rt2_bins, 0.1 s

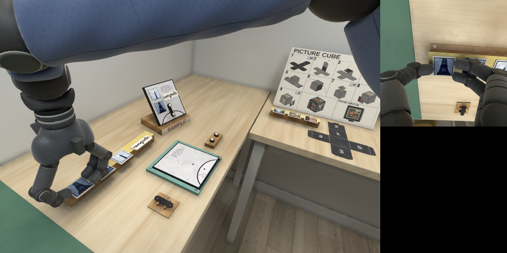R 803 -487 35, -1 0 -100, -30 -95 0, 38, tips 0 -32 159, 15 29 160, -15 29 160. Base. Camera 517 -213 415, 12 -84 -52, -98 -18 7

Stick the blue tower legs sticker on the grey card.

0 124 126 132 128 126 128 215 128 129 127 128 127 128 128 128 128 128 128 128
